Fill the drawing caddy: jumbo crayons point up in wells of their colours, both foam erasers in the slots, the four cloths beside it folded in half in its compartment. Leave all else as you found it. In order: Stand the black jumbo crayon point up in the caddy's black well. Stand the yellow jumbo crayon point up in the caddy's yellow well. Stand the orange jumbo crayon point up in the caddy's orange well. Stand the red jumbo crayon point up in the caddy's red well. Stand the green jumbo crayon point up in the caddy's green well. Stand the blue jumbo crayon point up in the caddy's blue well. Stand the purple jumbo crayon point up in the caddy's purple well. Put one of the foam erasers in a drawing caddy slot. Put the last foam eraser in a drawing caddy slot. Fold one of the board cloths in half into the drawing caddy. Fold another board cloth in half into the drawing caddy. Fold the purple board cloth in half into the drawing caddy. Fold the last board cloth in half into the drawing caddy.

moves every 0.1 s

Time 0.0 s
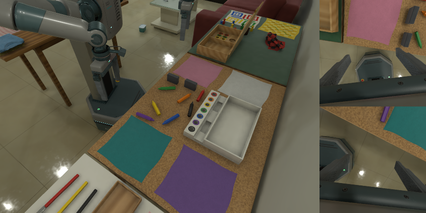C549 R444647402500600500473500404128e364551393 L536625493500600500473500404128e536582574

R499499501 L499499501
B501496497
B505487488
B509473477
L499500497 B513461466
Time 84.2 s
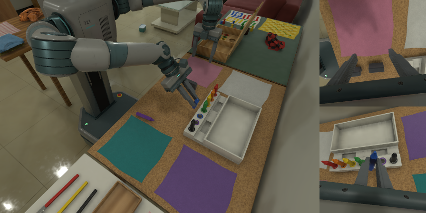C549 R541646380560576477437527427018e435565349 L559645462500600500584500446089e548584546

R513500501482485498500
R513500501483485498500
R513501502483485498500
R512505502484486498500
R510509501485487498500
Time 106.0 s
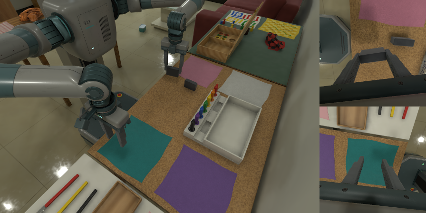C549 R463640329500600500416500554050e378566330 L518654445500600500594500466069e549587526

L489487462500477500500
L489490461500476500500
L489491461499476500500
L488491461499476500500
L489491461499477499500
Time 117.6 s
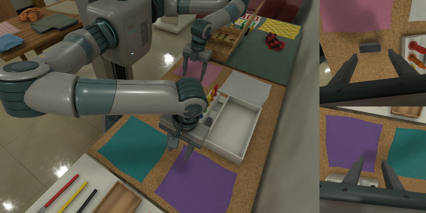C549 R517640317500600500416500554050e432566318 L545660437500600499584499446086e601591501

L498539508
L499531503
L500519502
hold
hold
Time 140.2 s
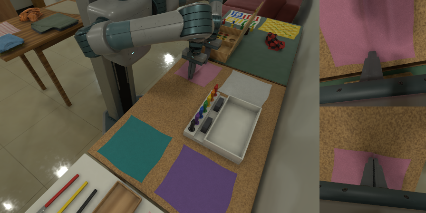C549 R547679461500600500420500560002e528565392 L576679499500600500419500559000e584595582

L499491499500500500540
L499493500500500500540
L499496500500500500517
R499500500 L499499500
L499501500
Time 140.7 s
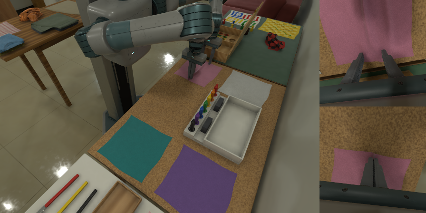C549 R547679461500600500420500560002e528564392 L576676499500600500419500559050e584594582

L499503500
L499504500
L499504500
L499504500
L498504500
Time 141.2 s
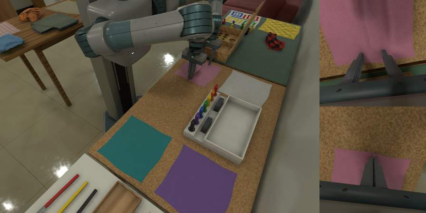C549 R547679461500600500420500560002e528564393 L577678499500600500419500559050e584595582

hold
hold
L498501499500500500495
hold
hold
hold
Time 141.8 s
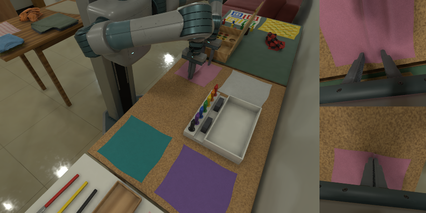C549 R547679461500600500420500560002e528564393 L576679499500600500419500559046e584595581

L499501500500500500495
hold
L499501500500500500495
hold
L499501500500500500495
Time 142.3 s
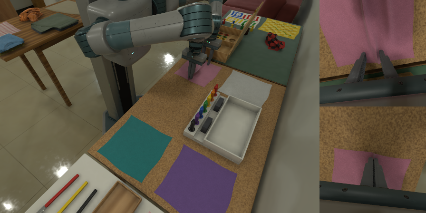C549 R547679461500600500420500560002e528565393 L576679499500600500419500559037e584595581

hold
L499501500500500500495
hold
L498501500500500500495
hold
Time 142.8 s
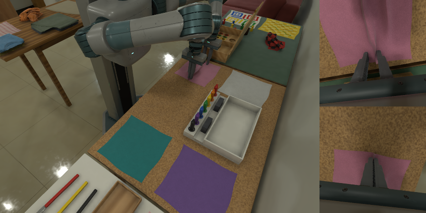C549 R547679461500600500420500560002e528565393 L577679499500600500419500559023e584595581

L498501500500501500495
hold
L499502500500500500495
hold
L499502500500500500494
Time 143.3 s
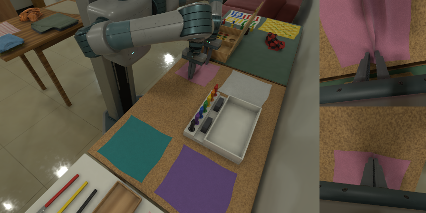C549 R547679461500600500420500560002e528565393 L576679499501600500420500559015e584595581

hold
L498502500500500500496
hold
L498502501501500500497
hold
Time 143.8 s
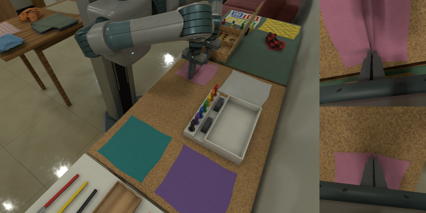C549 R547679461500600500420500560002e528565393 L577679498501600500420501559003e584595581

hold
hold
R499487499e497491500 L498492501
R499473499e493482497 L498481501
R499457499e488473494 L499464501500500500500
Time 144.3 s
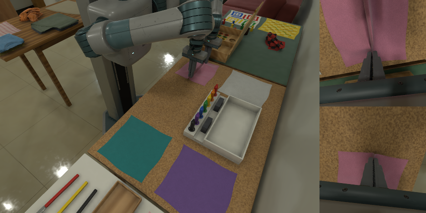C549 R548674461500600500420500560002e527562392 L576675499500600500420500560003e584595581

R498448499 L499452500
R500443497 L501445498
R502443495 L502443495
R506443490500499500500 L505443492e503477492
R508444487 L508443489501499500500e505474488
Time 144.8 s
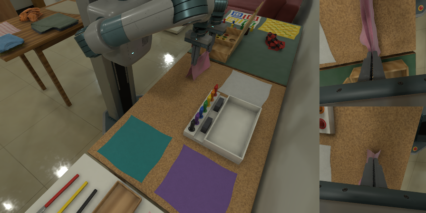C549 R549650459501600500420500559002e520549388 L578653497500600500420501560003e583587582

R511445483 L510444485e507473484
R513447481499499501500 L512445483e508474480
R514448479 L513447480501499500500e509473478
R515450476499499500500 L514450477
R516456469500498500500 L515456470500498500500
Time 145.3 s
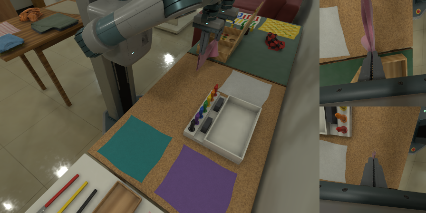C549 R556628450500600500419500558002e512541381 L584630489500600500419500558003e586575574

R517463461 L516463463
R517475453 L516474455
R516485448 L516485450500499499500
R516493445499499500500e488508473 L515493447500499499500
R515496444e488509474 L515496446
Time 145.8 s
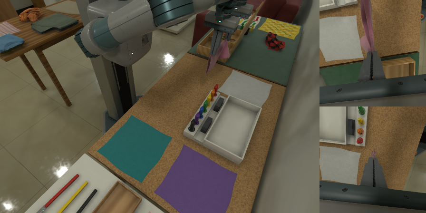C549 R564620430500600501418499557002e506542369 L591622469499600500418499557003e593567555

R515498444e489510475 L515498445500499499500
R514498444e490512476 L514499445
R515499443499499500500e491514477 L515499445500499499500
R515498443e491513479 L515499445499499499500
R515498444e493513482 L515499445
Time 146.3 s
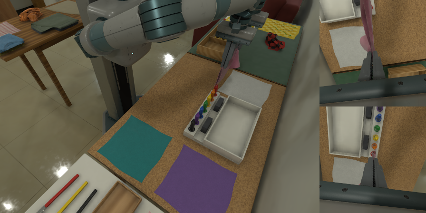C549 R571619406500600500417500556002e501546359 L598621446499600501417499556003e597564532

R515498444499499500500e494513484 L515500445499499499500
R515499444e495514485 L515500445
R515499443499499499500e496514487 L514500445500499498500
R513500443e497514488 L513501445
R511502443e497515488 L511503445500499499500
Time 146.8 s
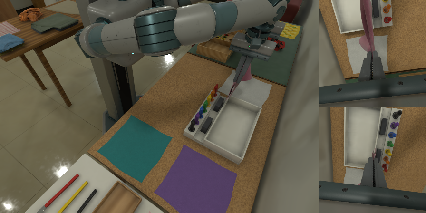C549 R578619383500600500416500555002e499552352 L604621422499600501417499555003e596563508

R507506444499499500500e497515488 L508507445
R504510444 L505511445499499499500
R500515445 L501516445
R497517446 L499518447
R495517449 L497519450
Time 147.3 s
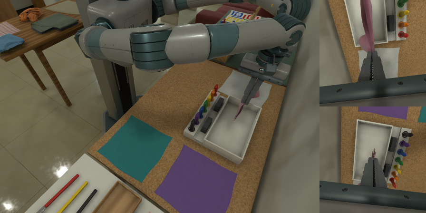C549 R580625359500600500416500554002e496558346 L606627399499600501416499554003e592566484

R495517455 L496518455
R496513463 L497515464
R497510473 L498511474
R498505484 L499506486
L500503495
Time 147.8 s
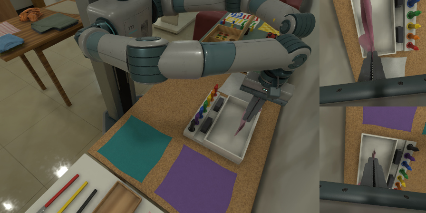C549 R579630345500600500416500554002e493563341 L605632385500600500416500555003e585570469

L500501500
hold
R499499501500500500500
hold
hold
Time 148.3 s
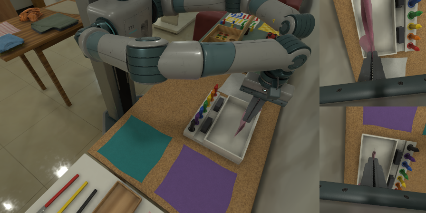C549 R579630345500600500416500554002e493563341 L605632385500600500416500555003e585571468

hold
hold
hold
hold
hold
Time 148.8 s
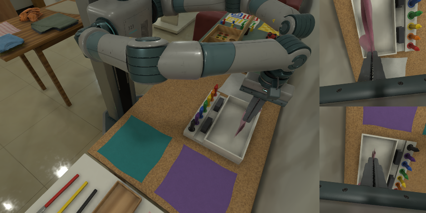C549 R579630345500600500416500554002e493563341 L605632385500600500416500555003e585571468

hold
hold
hold
hold
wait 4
R503506498 L504506499
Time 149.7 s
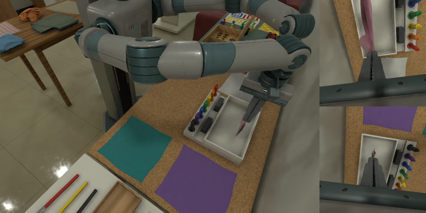C549 R579630345500600500416500554002e493563341 L605632385500600500416500555003e585571468

R508513494 L509513495
R512518492 L512520493
R513520491 L514521492
R512519491 L513521492
R511519492 L512520493
